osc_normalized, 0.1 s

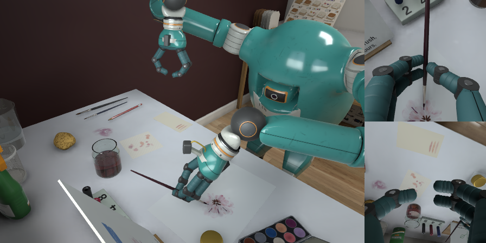R 464 -222 211, 12 5 -99, -42 91 0, 22, tips 0 -20 130, 12 19 130, -12 19 131. L 677 66 61, 47 -37 -80, -62 -78 -1, 1, tips 0 10 145, 12 -9 146, -12 -9 146. Base. Camera 966 380 536, -57 -62 -54, -74 67 1

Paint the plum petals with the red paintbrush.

[0.000, 0.000, 0.000, 0.000, 0.000, 0.000, 0.64, 0.000, 0.000, 0.000, 0.000, 0.000, 0.000, 0.000, 0.000, 0.000, 0.000, 0.000, 0.015, 0.000, 0.000, 0.000, 1.00, 0.000, 0.000, 0.000, 0.000, 0.000, 0.000, 0.000, 0.000, 0.000, 0.000, 0.000, 0.000]
